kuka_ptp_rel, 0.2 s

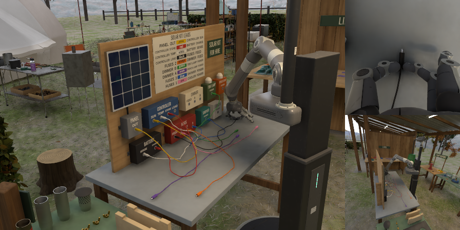R joints 34 71 24 86 101 -44 26, 663 -281 8, 17 -40 -90, -81 -58 11, 6, tips 0 -18 158, 30 104 173, 0 11 160, -30 114 165. Torso joints 897. Base. Camera -923 1364 851, 78 -53 -33, -57 -82 -4

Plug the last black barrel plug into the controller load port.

PTP_REL {A1 0.03, A2 -0.09, A3 -0.01, A4 0.10, A5 0.00, A6 0.02, A7 0.00}
GRIP(0.0)
SET_index({index_x 0.0, index_y -1.4, index_z 1.1})
SET_ring({ring_x 0.0, ring_y -3.2, ring_z 2.0})
